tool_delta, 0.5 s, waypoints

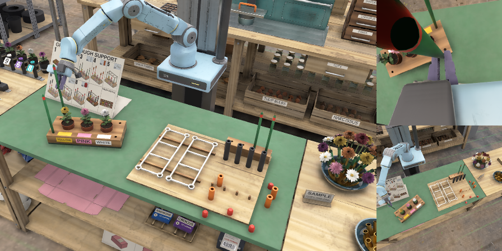R -531 857 1310, -19 69 -70, -96 1 26, 9. Base. Camera 1064, 3 63 78, 100 -5 0

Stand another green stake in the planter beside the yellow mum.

R501501546499502499491 B500500500
